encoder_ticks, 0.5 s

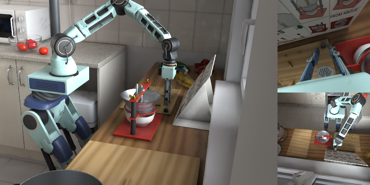R joints -40 53 -51 93 46 58 -26, 565 60 76, 0 0 -100, 1 -100 0, 38. Torso joints 345. Base. Camera 794 -1444 663, -23 91 -34, 97 26 3
1592,2647,1470,3102,2577,2707,1750,38,345,0,0,2048

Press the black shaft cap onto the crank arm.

1604,2675,1506,3117,2604,2654,1735,38,345,0,0,2048
